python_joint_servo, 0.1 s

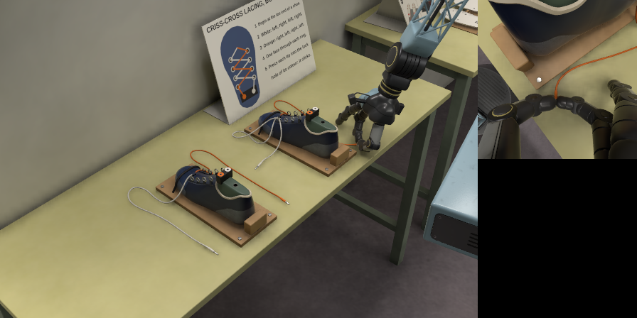R joints 69 66 22 111 -1 6 -8, 497 -376 9, 28 19 -94, 63 -78 3, 0, tips 0 -14 157, 30 99 174, 0 7 160, -30 122 159. Torso joints 692. Base. Camera 60 969 1087, 41 -66 -63, -86 -52 -2
arm.servo_j([1.208, 1.154, 0.384, 1.932, -0.014, 0.110, -0.142])
arm.gripper.move(0.000)
arm.move_thumb(0.000, -0.014, 0.157)
arm.move_index(0.030, 0.099, 0.174)
arm.move_middle(0.000, 0.007, 0.160)
arm.move_ring(-0.030, 0.122, 0.159)
torso.move(0.692)
base.move(0.000, 0.000, 0.000)

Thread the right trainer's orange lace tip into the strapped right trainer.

arm.servo_j([1.156, 1.108, 0.344, 1.945, 0.029, 0.119, -0.084])
arm.move_thumb(0.000, 0.000, 0.148)
arm.move_index(0.030, 0.094, 0.177)
arm.move_middle(0.000, -0.017, 0.143)
arm.move_ring(-0.030, 0.115, 0.165)
